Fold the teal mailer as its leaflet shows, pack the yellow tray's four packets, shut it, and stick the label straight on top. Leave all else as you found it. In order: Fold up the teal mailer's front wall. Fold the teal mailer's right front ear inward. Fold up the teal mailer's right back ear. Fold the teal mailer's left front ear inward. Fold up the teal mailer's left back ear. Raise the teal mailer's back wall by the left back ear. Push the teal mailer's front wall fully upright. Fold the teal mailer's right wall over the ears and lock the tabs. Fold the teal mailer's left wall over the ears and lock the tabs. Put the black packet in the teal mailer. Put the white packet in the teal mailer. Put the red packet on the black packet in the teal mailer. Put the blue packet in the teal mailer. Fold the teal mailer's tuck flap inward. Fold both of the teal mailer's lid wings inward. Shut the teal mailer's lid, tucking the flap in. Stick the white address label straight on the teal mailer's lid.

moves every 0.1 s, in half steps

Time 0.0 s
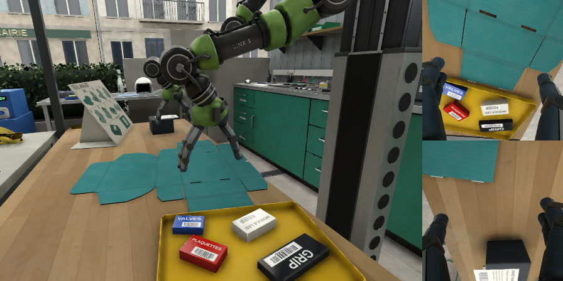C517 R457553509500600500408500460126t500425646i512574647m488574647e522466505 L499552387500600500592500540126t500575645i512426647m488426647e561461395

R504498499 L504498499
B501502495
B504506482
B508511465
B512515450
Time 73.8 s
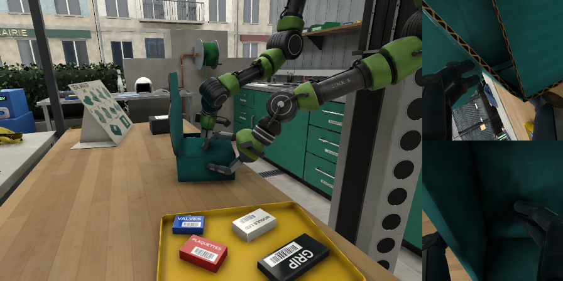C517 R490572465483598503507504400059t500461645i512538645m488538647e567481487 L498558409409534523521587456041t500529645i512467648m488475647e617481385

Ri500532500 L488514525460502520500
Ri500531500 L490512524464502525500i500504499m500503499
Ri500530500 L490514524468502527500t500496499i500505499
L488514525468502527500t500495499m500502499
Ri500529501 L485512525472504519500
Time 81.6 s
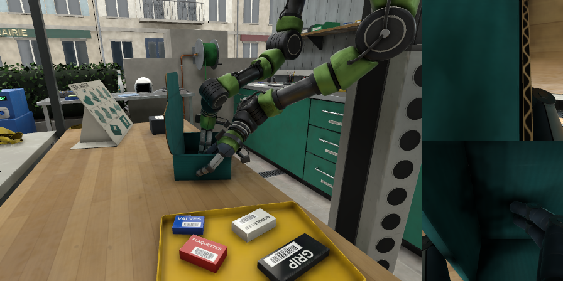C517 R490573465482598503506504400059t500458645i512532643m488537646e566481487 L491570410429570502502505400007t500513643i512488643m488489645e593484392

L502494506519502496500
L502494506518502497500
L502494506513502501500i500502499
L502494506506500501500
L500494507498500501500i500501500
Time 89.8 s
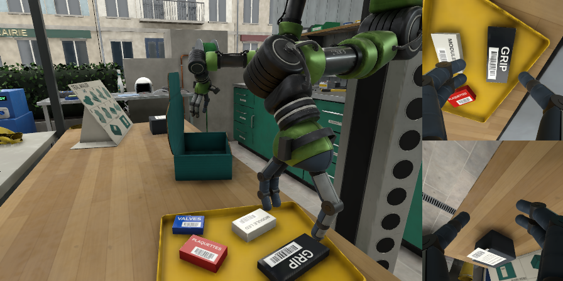C517 R485547522485598512456504410065t500458646i512541647m488540646e571483500 L533556333498600500554501416074t500546645i512455646m488455647e598484392

hold
hold
L503498501499500498500
hold
hold
hold
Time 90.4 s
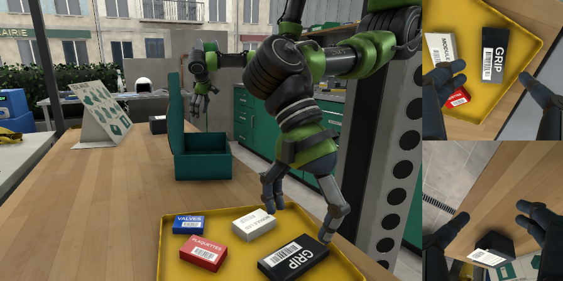C517 R485547522486598512456504410065t500458646i512541647m488540646e571483500 L534555331500600500554500416074t500546645i512455646m488455647e596484391

L500500500
hold
R502498503
hold
hold
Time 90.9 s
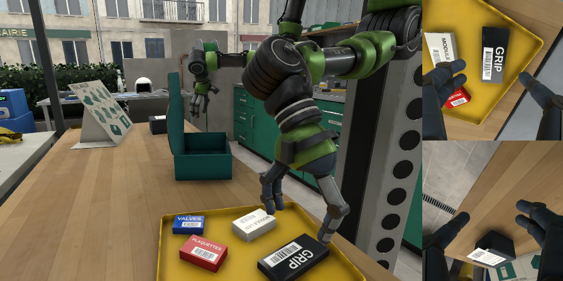C517 R485547522486598512456504410065t500458646i512541647m488540646e571483501 L534556331500600500554500416074t500546645i512455646m488455647e596484391

R503498501
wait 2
L503540498500498500500t500494500i500505500m500505500
L504576495
L504596495i500505500m500505500
L504584495500498500500t500495500i500505500m500505500
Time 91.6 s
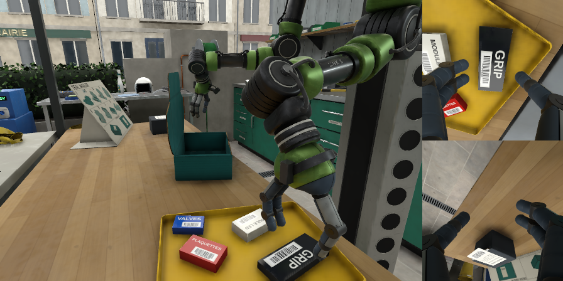C517 R485547522486598512456504410065t500458646i512541647m488540646e571483501 L534565331500600500555500416065t500541645i512459646m488459647e594484390

L503556498t500495500i500505500m500505500
Lt500495500i500505500m500505500
Lt500495500i500505500m500505500
Lt500495500i500505500m500505500
Lt500495500i500505500m500505500
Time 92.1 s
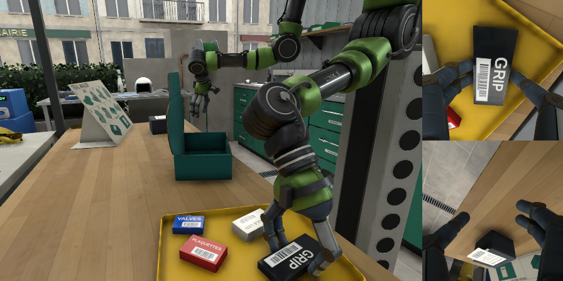C517 R485547522486598512456504410065t500458646i512541647m488540646e571483501 L534572330500600500556500417050t500534645i512466646m488466647e592484388

L501500502t500495500i500505500m500505500
Lt500499500i500501500m500501500
Lt500496499i500503499m500503499
L503500501t500491498i500506499m500506499
Lt500489497i500508498m500508498
Li500508499
Lt500489498i500509499m500509499
Lt500490498
hold
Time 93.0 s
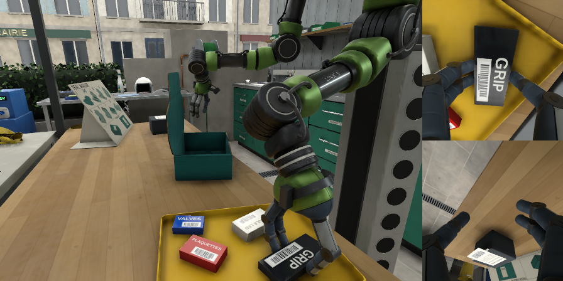C517 R485547522486598512456504410065t500458646i512541647m488540646e571483501 L534572331500600500555500417045t500530645i512469647m488469647e592484388

L499480506m500509498
L496444515501502502500
L486418536501506502500
L477414565500510500500
L466426592500516500500
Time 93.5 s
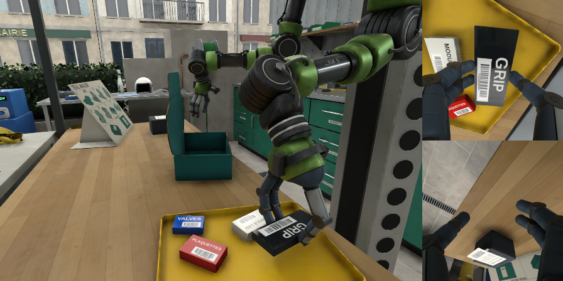C517 R485547522486598512456504410065t500458646i512541647m488540646e571483501 L531560337500600500553500415045t500530645i512469647m488469647e596484391

L457440610500518500500
L452450621500520500500
L450456625501520502500
L450458627503522501500
L451460629503522501500
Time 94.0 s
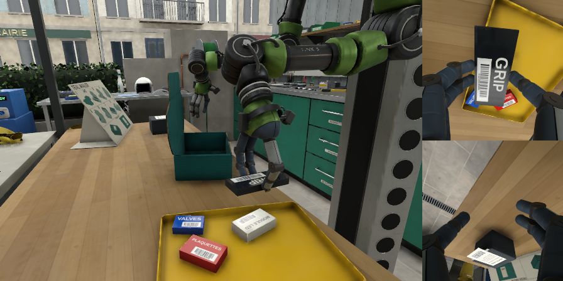C517 R485547522486598512456504410065t500458646i512541647m488540646e571483501 L521550362500600499540500408045t500530645i512469647m488469647e600484391

L449464630503522501500
L448470631503522501500
L449478633502522499500
L449486633502522499500
L447492634500520500500
